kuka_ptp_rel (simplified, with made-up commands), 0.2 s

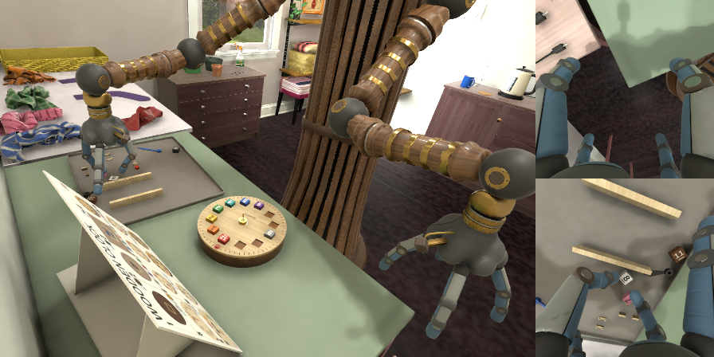R joints 64 51 -76 77 49 -92 59, 690 -512 54, 0 0 -100, 63 -78 -1, 34, tips 0 -27 179, 143 0 160, 0 27 179, -146 0 157. L joints -30 45 78 98 -45 -104 33, 629 438 107, 0 0 -100, 0 -100 0, 195, tips 0 110 179, 110 0 179, 0 -110 179, -110 0 179. Torso joints 431. Base. Camera 1187 284 603, -76 -37 -54, -50 86 10

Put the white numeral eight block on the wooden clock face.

R: PTP_REL {A1 0.02, A2 -1.14, A3 0.21, A4 -0.77, A5 -1.26, A6 1.09, A7 2.11}
R: GRIP(33.6)
